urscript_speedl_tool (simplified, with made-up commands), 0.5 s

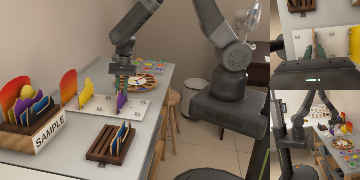R -60 460 945, -8 95 -30, -97 0 25, 22. Base. Camera 1344, 0 43 90, 100 0 0

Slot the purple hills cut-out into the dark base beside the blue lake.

speedl(in_tool([0.003, 0.000, -0.010, 0.00, 0.00, 0.00]), a=5)
rq_move(255)
set_base([0.000, 0.000, 0.000])
